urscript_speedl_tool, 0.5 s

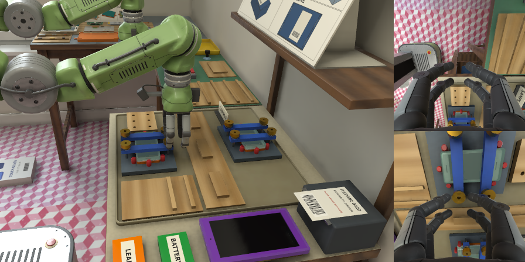R -31 446 695, -1 100 0, -18 0 98, 31, tips 18 -24 146, 18 24 146, -18 23 146, -18 -23 146. L -180 392 1027, 0 100 0, 99 0 17, 21, tips 19 19 147, 18 -18 146, -18 -18 146, -18 18 146. Base. Camera 512, 3 52 85, 100 -5 0

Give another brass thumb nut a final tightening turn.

speedl(in_tool([-0.001, -0.001, 0.002, 0.00, -0.01, 0.00]), a=5) # right
rq_move(191) # right
set_thumb([0.000, 0.000, 0.000]) # right
set_index([0.000, 0.000, 0.000]) # right
set_middle([0.000, 0.000, 0.000]) # right
set_ring([0.000, 0.000, 0.000]) # right
speedl(in_tool([0.000, -0.001, -0.001, 0.00, 0.00, 0.00]), a=5) # left
rq_move(213) # left
set_thumb([0.000, 0.000, 0.000]) # left
set_index([0.000, 0.000, 0.000]) # left
set_middle([0.000, 0.000, 0.000]) # left
set_ring([0.000, 0.000, 0.000]) # left
set_base([0.000, 0.000, 0.000])
